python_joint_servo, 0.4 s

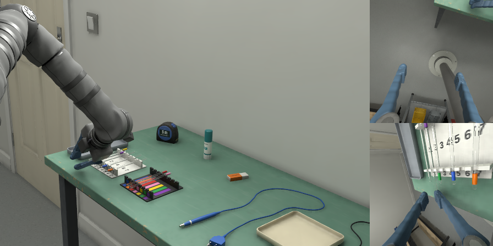R joints 108 -22 146 103 90 92 95, 582 -150 36, 38 64 -67, -34 -58 -74, 16. L joints 121 32 -107 118 -95 94 -157, 412 94 236, 0 0 -100, -46 -89 0, 124. Camera -591 -813 645, 90 26 -34, 29 -96 3
right.servo_j([1.879, -0.384, 2.545, 1.798, 1.571, 1.599, 1.650])
right.gripper.move(0.016)
left.servo_j([2.116, 0.565, -1.868, 2.059, -1.653, 1.647, -2.732])
left.gripper.move(0.124)

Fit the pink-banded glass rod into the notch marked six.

right.servo_j([1.859, -0.356, 2.526, 1.736, 1.556, 1.599, 1.677])
